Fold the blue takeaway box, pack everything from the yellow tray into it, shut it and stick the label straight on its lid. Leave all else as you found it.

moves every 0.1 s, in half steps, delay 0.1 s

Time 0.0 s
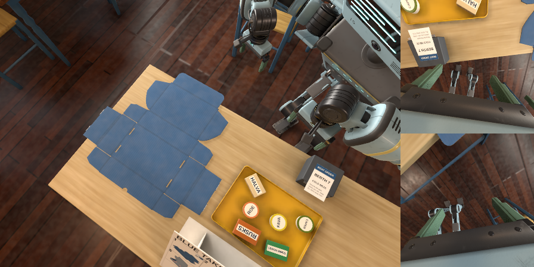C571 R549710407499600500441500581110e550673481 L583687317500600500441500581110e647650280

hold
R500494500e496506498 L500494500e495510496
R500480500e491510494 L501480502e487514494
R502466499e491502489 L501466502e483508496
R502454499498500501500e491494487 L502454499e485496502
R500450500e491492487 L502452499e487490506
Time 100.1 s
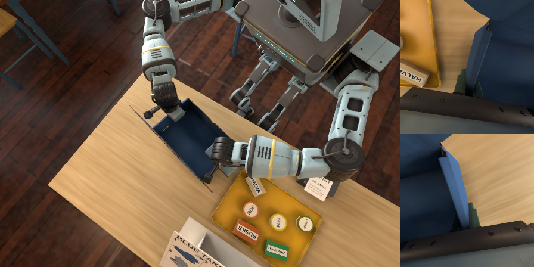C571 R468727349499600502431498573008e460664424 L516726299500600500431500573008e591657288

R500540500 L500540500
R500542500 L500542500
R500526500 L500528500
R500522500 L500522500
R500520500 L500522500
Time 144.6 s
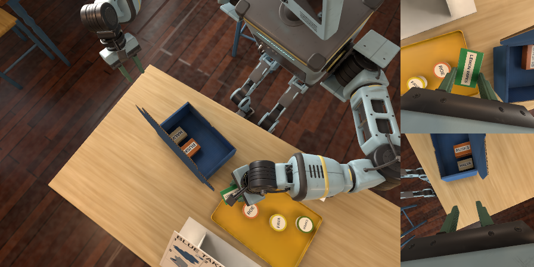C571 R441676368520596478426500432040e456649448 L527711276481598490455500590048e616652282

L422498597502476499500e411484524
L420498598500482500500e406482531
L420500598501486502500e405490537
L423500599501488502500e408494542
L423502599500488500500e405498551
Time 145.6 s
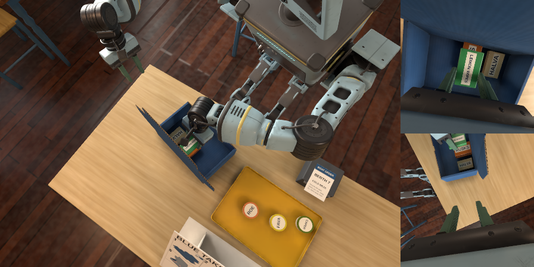C571 R441676369520596478426500432040e456649448 L491722322485598486432500573048e571652302

L491546489
L490526488
L493510493
L498504497
hold
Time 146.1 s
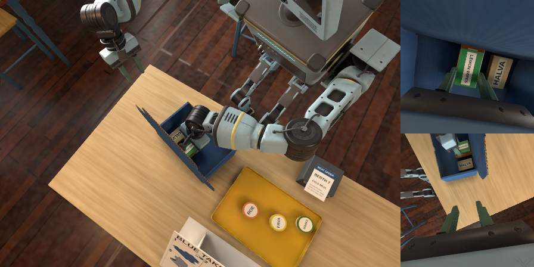C571 R441676368520596478426500432040e456649448 L489731320485598486432500574048e568659303

hold
L500500500500500500510
L500500500500500500509
hold
hold
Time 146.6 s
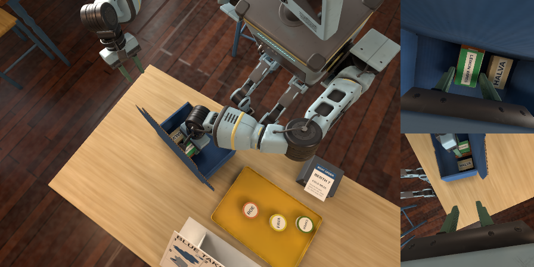C571 R441676368520596478426500432040e456649448 L489731319485598486432500574057e568659303

L501472502
L501424502
Re500500500 L514400484e522444490
L538414459e543448475
L559448436e566468458
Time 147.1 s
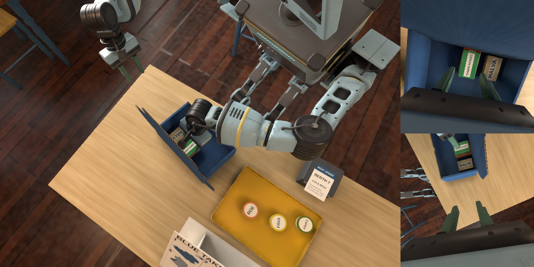C571 R441676369520595478426500432040e456649448 L491715317484598486432500574057e571652302

L574476419e581486448
L580492413e588498448
L583498411e591504454
L584500408e590502462
L582500410
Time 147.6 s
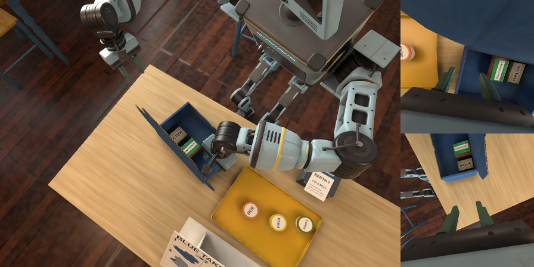C571 R441676369520596478426500432040e456649448 L511711295484598487432499574057e592648289

L582502412
L583508411
L584512408e583514485
L583514411e577510491
L574524419497500499500
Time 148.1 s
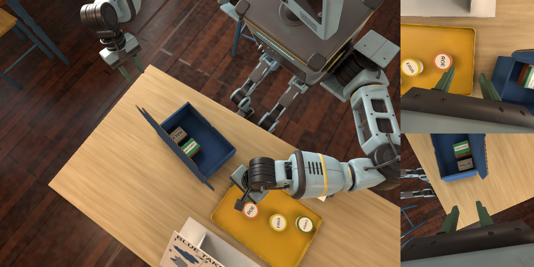C571 R441676368520596478426500432040e456649448 L533712271484598487432499574057e616651282

L565548430
L544548453
L519526478
hold
hold
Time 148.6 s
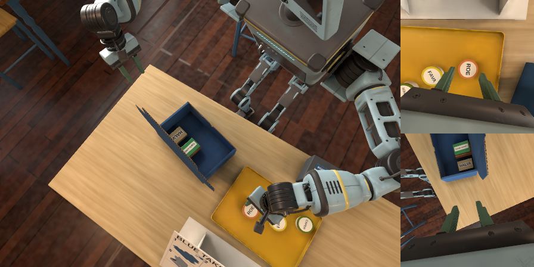C571 R441676368520596478426500432040e456649448 L545721258485598486432500574057e628657281

hold
L497532499500500500525
L496560500
L496566500e489522498
L497550499e490510499
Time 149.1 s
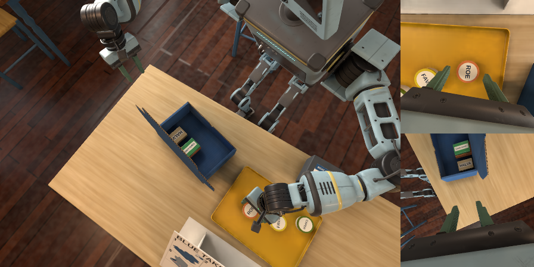C571 R441676368520596478426500432040e456649448 L544729258485598486432500574082e627660281

L500536500e494512499
Re501494502 L500522500e497506499
Le500504500
L500498500
hold
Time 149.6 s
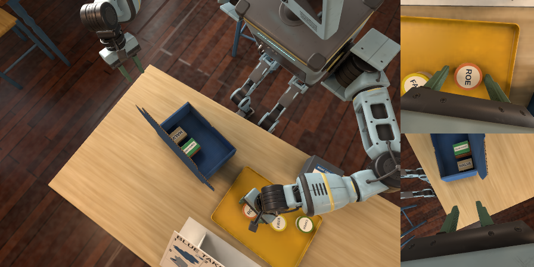C571 R441676368520596478426500432040e457648448 L544735258484598486432500574082e625662281

L500502500
L500500500500498500460
L500500500500500500460
L500500500500500500460
L500500500500500500460
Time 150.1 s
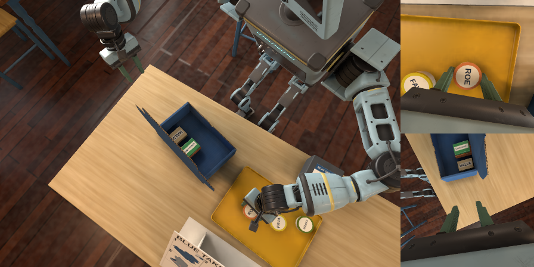C571 R441676368520596478427500432040e457648448 L544736258485598486432500574057e626662281

L500500500500500500490
L500500500500500500490
L500492500500500500490
L498448501
L494402506
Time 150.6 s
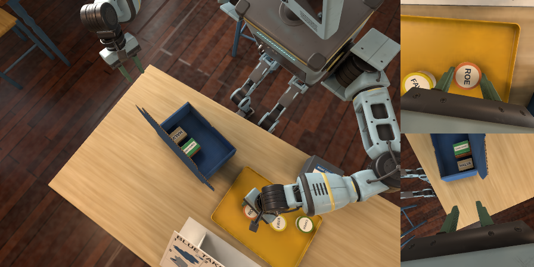C571 R441676368520596478426500432040e457648448 L544734258485598486432500573057e626662281

L472398530
L445422559e454458506
L422450578e432462508
L416468587e424474511
L412476589e414482514
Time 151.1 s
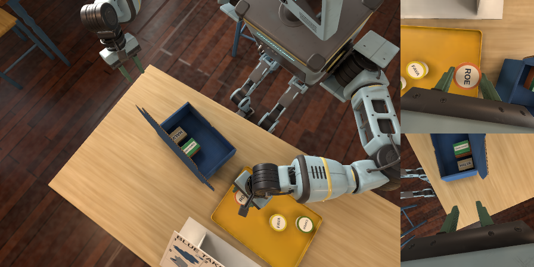C571 R441676369520596478427500432040e457649448 L532713271485598485432500573057e619652282

L413484591503500501500e413484520
L412492592e407490526
L412500589e409492532
L414512588e408500538
L421528581e415514538
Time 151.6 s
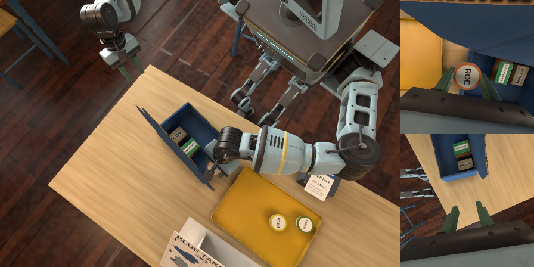C571 R441676368520596478427500432040e457648448 L508711296485598486432500573057e595648289

L451568550e443536522
L481602515e471550507
L498600494e487550499
L499574487e494536499
L493542485e494522502
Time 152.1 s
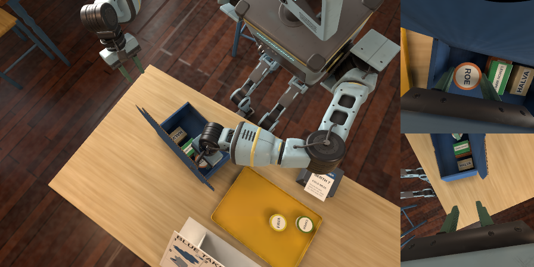C571 R441676368520596478427500432040e457649448 L499731304485598486432500573057e581658294

L492528488
L493510493
hold
hold
hold
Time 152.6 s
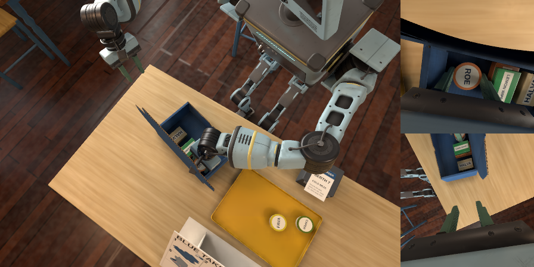C571 R441676369520596478426500432040e457648448 L498736302484598486432500573057e579661294

L500502500500500500510
L500502500500500500509
hold
hold
L500468500
